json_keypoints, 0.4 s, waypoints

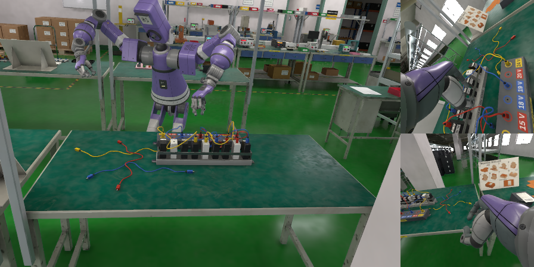R 406 -290 267, -5 63 -77, 100 3 -3, 9, tips 17 30 107, 18 64 108, 6 44 74, -10 40 66. L 539 361 196, 21 12 -97, -86 50 -12, 17, tips 15 -24 124, 16 -68 125, 6 -44 74, -10 -40 65. Base. Camera 1883 639 692, -90 -18 -40, -22 97 7
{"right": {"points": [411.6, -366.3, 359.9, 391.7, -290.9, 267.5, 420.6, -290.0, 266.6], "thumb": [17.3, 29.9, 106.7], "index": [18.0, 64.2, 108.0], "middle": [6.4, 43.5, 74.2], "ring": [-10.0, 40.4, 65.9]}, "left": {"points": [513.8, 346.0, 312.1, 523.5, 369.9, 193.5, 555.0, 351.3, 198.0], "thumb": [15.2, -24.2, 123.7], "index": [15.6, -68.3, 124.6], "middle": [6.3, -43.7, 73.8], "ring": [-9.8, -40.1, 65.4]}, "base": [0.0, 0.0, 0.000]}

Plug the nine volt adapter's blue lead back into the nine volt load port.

{"right": {"points": [411.6, -366.4, 359.9, 391.8, -291.0, 267.5, 420.6, -290.1, 266.6], "thumb": [17.8, 29.7, 106.8], "index": [18.0, 63.9, 107.7], "middle": [6.4, 43.2, 73.5], "ring": [-10.1, 40.4, 65.8]}, "left": {"points": [521.2, 365.2, 300.7, 516.3, 389.6, 182.3, 544.7, 378.6, 182.8], "thumb": [15.2, -25.5, 124.0], "index": [15.5, -68.2, 125.1], "middle": [6.4, -44.1, 73.9], "ring": [-9.8, -41.0, 66.1]}, "base": [0.2, 0.1, 0.000]}
